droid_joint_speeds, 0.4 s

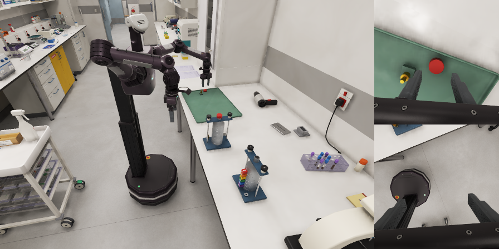R joints 15 133 -9 131 -66 37 130, 324 -377 314, 0 0 -100, 0 -100 0, 110. L joints 95 55 -126 55 -64 20 -142, 522 533 75, 0 0 -100, 83 56 0, 52. Torso joints 861. Base. Camera 465 -1270 901, -6 80 -59, 100 7 -1

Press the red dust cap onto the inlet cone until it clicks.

[0.00, 0.00, 0.00, 0.00, 0.00, 0.00, 0.00, 0.00, -0.10, -0.03, 0.01, -0.06, 0.08, 0.02, 0.01, 0.53, 0.000, 0.000, 0.000, 0.000]
